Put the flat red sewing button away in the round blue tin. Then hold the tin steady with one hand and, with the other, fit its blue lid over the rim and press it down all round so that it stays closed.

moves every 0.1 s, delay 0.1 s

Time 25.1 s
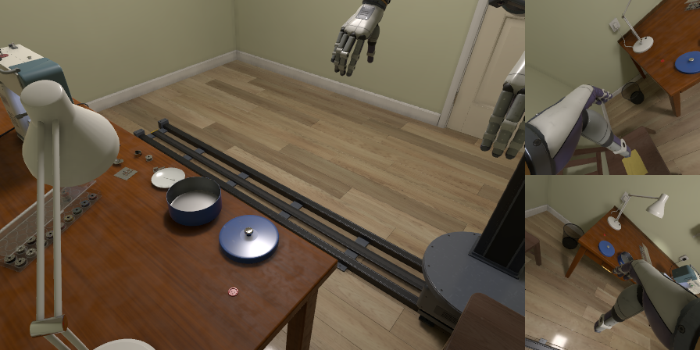C538 R563588478500600500433500426096t515488623i521606624m504606625r487607622l472604602e625487536 L595575372500600500567500575096t515512623i521394624m504394625r487393622l472396602e686529353

hold
B500498499
B500492495
B500483489
B500474483
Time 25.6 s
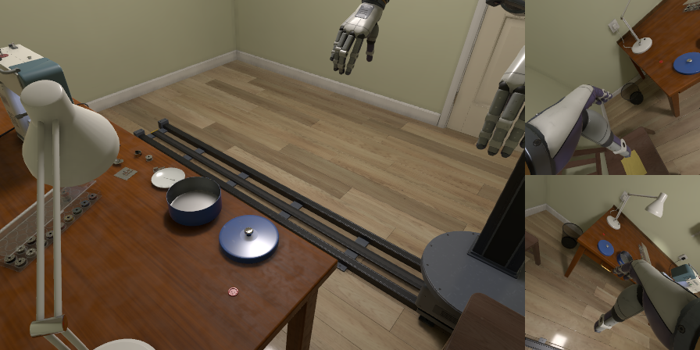C538 R562588480500600500433500426096t515488623i521606624m504606625r487607622l472604602e625487538 L593575374500600500567500574096t515512623i521394624m504394625r487393622l472396602e685529354

B501466478
B502459474
B502452470
B503446467
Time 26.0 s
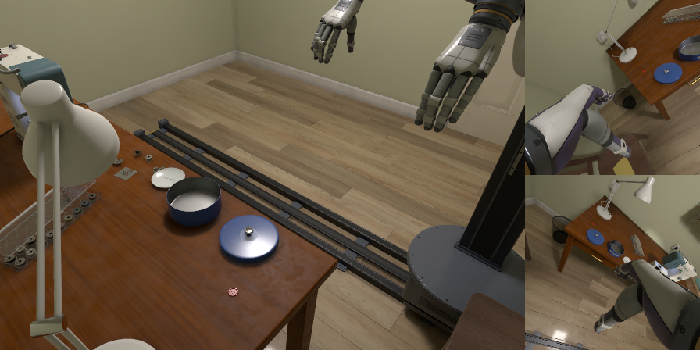C538 R551588501500600500427500431096t515488623i521606624m504606625r487607622l472604602e619487552 L574575394500600500573500569096t515512623i521394624m504394625r487393622l472396602e667529365

B506440463
B508437461
B510434458
B512432457
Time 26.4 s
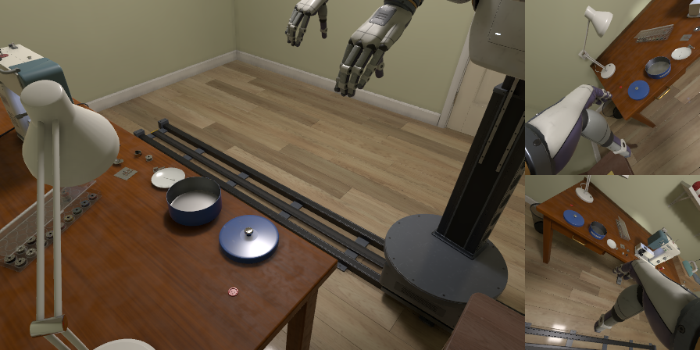C538 R535588536500600500420500440096t515488623i521606624m504606625r487607622l472604602e609487578 L546575427500600500580500560096t515512623i521394624m504394625r487393622l472396602e636529387

B514432457
B517433457
B519434457
B520438459
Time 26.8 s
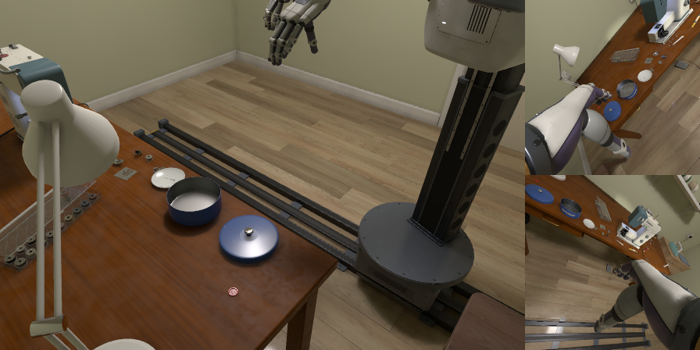C538 R520588575500600500413500451096t515488623i521606624m504606625r487607622l472604602e599487607 L516575465500600500587500549096t515512623i521394624m504394625r487393622l472396602e600529414

B521442462
B521447465
B520452467
B518460471
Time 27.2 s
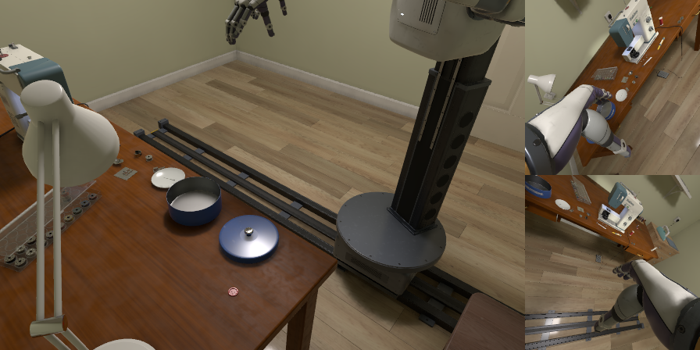C538 R507589608500600500408500461096t515488623i521606624m504606625r487607622l472604602e590487632 L491575500500600500592500539096t515512623i521394624m504394625r487393622l472396602e569529440

B517466476
B514473481
B510481486
B507488491
